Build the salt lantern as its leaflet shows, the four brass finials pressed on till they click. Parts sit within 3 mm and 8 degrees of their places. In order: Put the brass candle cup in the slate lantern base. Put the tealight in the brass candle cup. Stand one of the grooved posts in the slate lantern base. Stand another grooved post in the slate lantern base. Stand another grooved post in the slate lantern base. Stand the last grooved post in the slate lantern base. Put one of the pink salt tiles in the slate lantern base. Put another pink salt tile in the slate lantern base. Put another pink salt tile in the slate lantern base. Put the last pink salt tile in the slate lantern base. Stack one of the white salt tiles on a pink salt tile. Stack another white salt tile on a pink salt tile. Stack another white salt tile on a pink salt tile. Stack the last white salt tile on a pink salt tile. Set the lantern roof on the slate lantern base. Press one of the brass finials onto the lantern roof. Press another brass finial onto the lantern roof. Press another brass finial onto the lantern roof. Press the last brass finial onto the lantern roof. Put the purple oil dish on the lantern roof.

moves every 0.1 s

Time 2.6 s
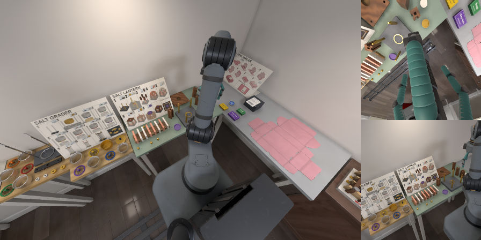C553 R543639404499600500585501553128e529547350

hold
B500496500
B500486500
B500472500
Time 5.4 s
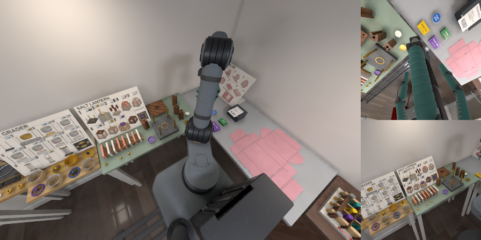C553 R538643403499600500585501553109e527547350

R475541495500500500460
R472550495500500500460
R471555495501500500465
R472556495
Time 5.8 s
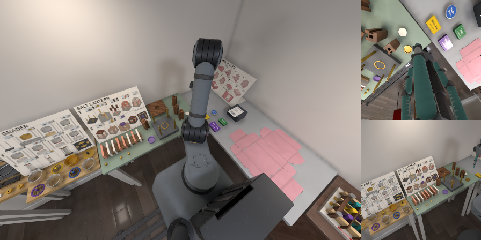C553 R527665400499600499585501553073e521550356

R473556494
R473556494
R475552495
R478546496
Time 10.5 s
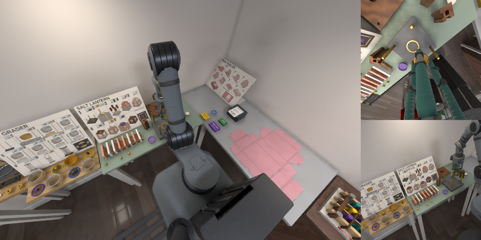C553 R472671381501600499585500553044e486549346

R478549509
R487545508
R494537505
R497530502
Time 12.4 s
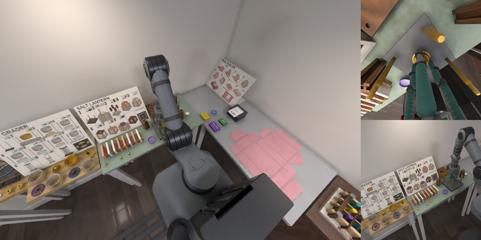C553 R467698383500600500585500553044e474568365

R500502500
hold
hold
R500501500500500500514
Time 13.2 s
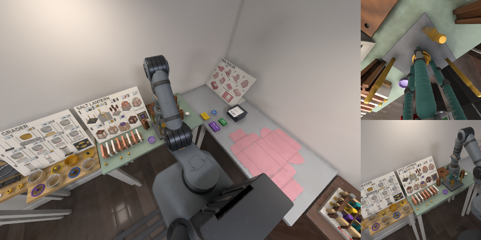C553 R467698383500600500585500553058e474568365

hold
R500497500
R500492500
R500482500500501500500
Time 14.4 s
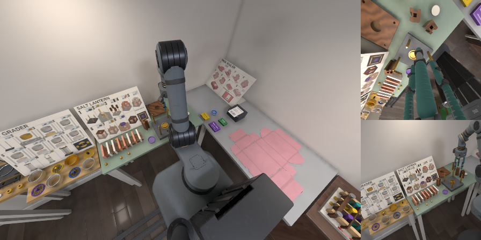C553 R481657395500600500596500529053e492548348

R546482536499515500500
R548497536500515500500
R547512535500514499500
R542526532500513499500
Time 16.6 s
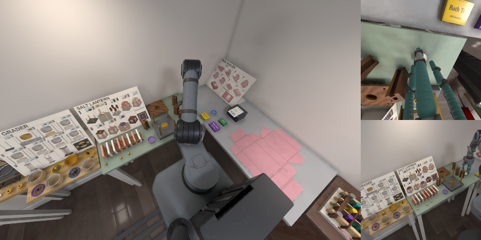C553 R513701419500600500599500486053e511580383

R500511501
R500509500
R500506499
hold
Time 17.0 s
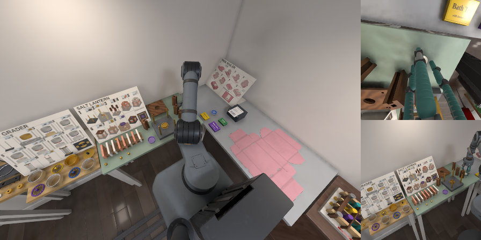C553 R513705419500600500599500486053e511583384

hold
hold
R501500500500500500475
hold
hold
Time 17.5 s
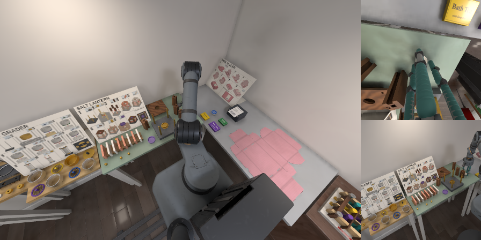C553 R513705419500600500599500486042e511583384

hold
hold
hold
hold
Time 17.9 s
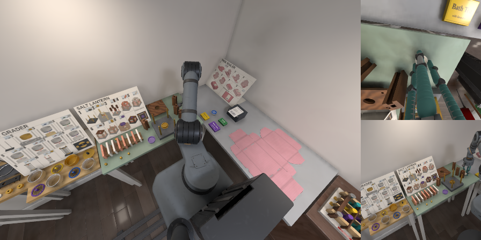C553 R513705419500600500599500486036e511583384

hold
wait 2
R500495500
R500487500
R500475500
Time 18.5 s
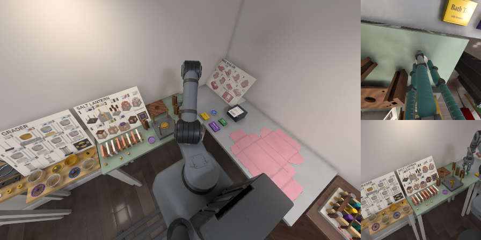C553 R513702419500600500599500486036e511581383

R499463499
R496451497
R492445493
R482447486
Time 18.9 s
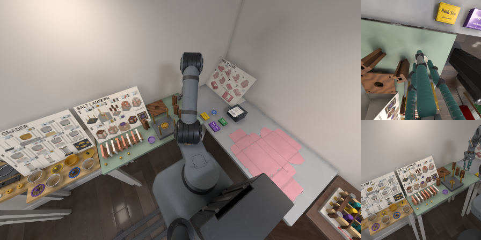C553 R511683418499600501599501486036e510568375

R471455478
R459469470
R452483465
R449497462
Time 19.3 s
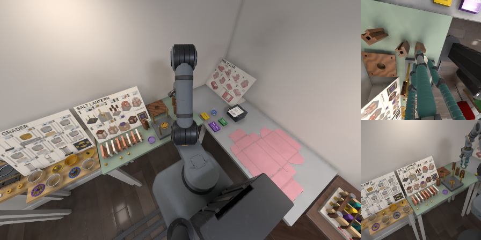C553 R496668406500600501599500486036e500556361

R449507462
R451517464
R455524466
R462529472
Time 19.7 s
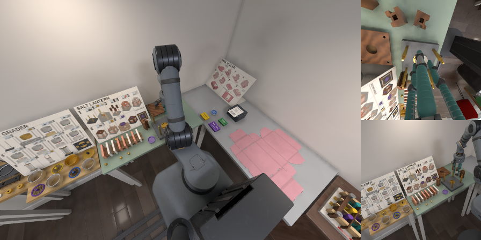C553 R476675390500600500599500485036e485555355

R471531479
R482530486
R491526493
R496518498
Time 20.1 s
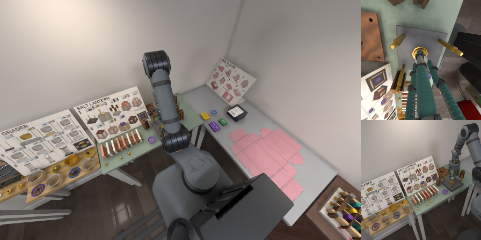C553 R467687383500600500599500485036e476561358

R499511499
R500505500
hold
R500500500
hold
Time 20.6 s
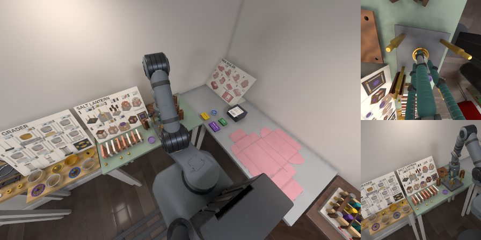C553 R467691383500600500599500485036e476563360

hold
R499503500
R499507499500499500500
R499510500
R500510500
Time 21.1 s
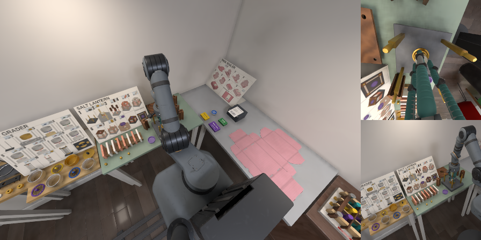C553 R466693383500600500599500486036e475565361

R500508500
R500505500
hold
hold
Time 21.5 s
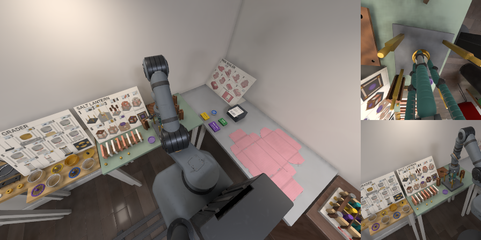C553 R466695383500600500599500486036e474567362

R500501500500500500514
hold
hold
hold
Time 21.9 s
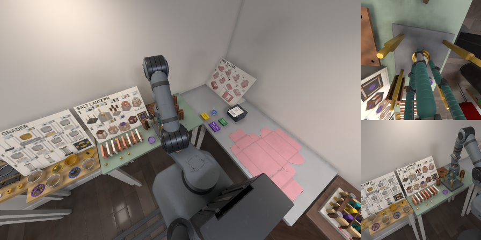C553 R466696383500600500599500486050e474567362

R500499500
R500493500
R500485500
R499472500
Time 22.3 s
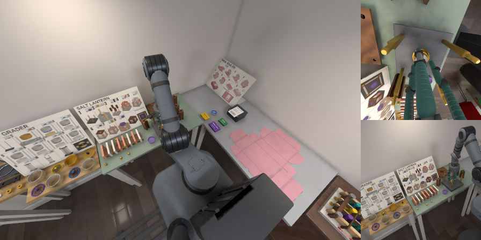C553 R466693383500600500599500486050e475565360

R497460500500499500506
R492448501500498500500
R485443502499497499500
R475449503499497499500
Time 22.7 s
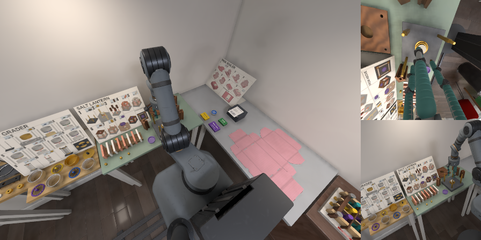C553 R463672384500600500599500489056e478553348

R465463503500497500500
R455482504500496500500
R449500505
R450517506499497500500
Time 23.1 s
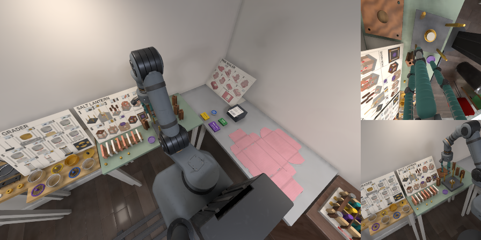C553 R445662385500600500600500494056e470553345

R456527505500497500500
R468530503
R479528501501499501500
R489521501501499502500
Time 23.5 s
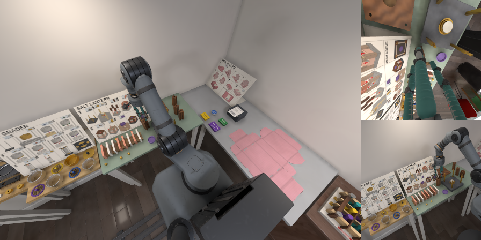C553 R431674386501600500600499497056e459563350

R496513501
R500506501
R500502500
R500500500500500500500
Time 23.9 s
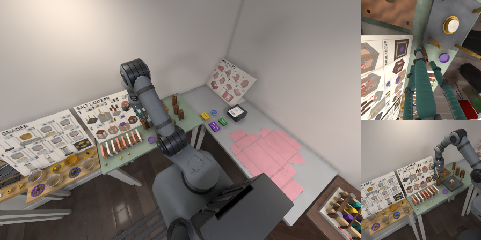C553 R430678386500600500600500497056e457565351

hold
hold
hold
R500503499
R501506498
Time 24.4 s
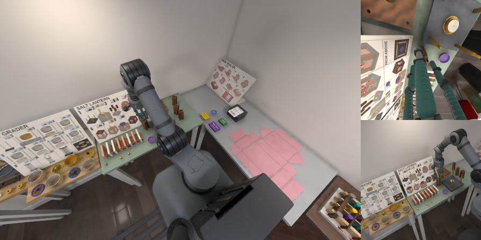C553 R430678386500600500600500497056e457565351

R501511497
R500514498
R500517499
R500517500
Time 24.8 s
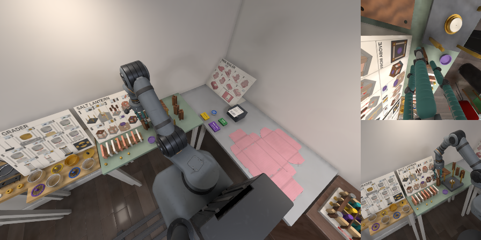C553 R430684385500600500600500497056e456568352

R500515500
R500511500
R500507500
R500504500
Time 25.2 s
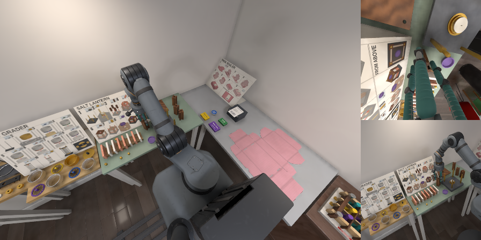C553 R430689385500600500600500497056e454571354

hold
hold
hold
R500500500500499500476
hold
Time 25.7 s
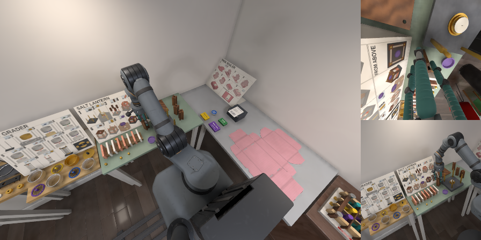C553 R430689385500600500600500498054e454571354

hold
hold
hold
hold
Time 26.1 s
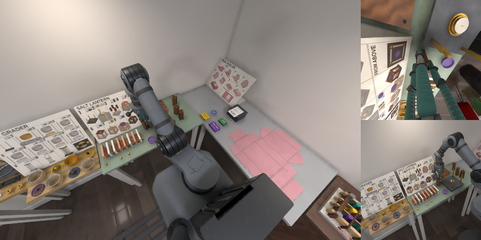C553 R430689385500600500600500498037e454571354

hold
R500500500500500500494
hold
hold
hold
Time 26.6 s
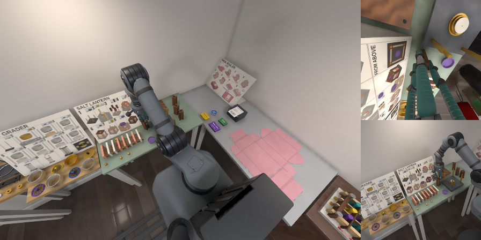C553 R430689385500600500600500498036e454571354

hold
R500495500
R500487500500501500500
R501476500500503500500
R502465500500506500500
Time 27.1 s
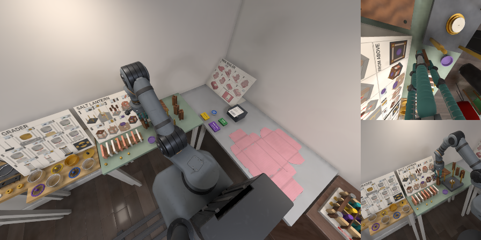C553 R430684385500600500600500496036e456568352

R503453501499510500500
R505444501499513499500
R509440502499516499500
R514441503500517499500
